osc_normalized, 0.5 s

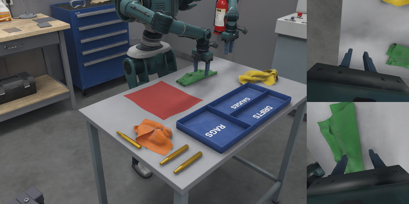R 367 20 49, -1 2 -100, 100 0 -1, 65. L 344 297 92, 1 0 -100, 0 -100 0, 33. Base. Camera 1262 -1114 665, -66 57 -49, 66 75 -2

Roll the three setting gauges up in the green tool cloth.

[-0.059, -0.006, -0.005, 0.005, -0.005, -0.001, -0.52, 0.000, 0.000, 0.000, 0.000, 0.000, 0.000, 0.40, 0.000, 0.000, 0.000]
